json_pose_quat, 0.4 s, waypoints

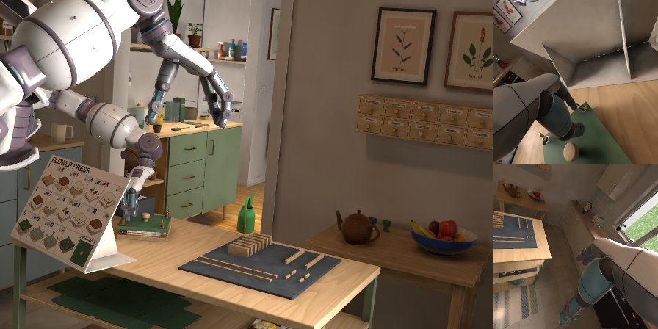R 393 -514 532, 1 -1 -100, 100 0 1, 119, tips 21 -14 152, 30 130 154, 6 130 155. L 441 354 79, 0 0 -100, 48 88 0, 20, tips 21 -30 154, 22 -86 155, 8 -54 93. Base. Camera 69 -1783 687, 34 92 -18, 94 -33 8
{"right": {"position": [0.393, -0.514, 0.532], "rotation": [0.007, 0.707, 0.707, 0.000], "gripper": 0.119, "thumb": [0.021, -0.014, 0.152], "index": [0.030, 0.130, 0.154], "middle": [0.006, 0.130, 0.155]}, "left": {"position": [0.441, 0.354, 0.079], "rotation": [0.001, -0.247, -0.969, 0.000], "gripper": 0.020, "thumb": [0.021, -0.030, 0.154], "index": [0.022, -0.086, 0.155], "middle": [0.008, -0.054, 0.093]}, "base": [0.000, 0.000, 0.000]}

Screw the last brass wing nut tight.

{"left": {"position": [0.420, 0.352, 0.079], "rotation": [0.000, -0.248, -0.969, 0.000], "gripper": 0.021, "thumb": [0.022, -0.030, 0.153], "index": [0.022, -0.088, 0.155]}}
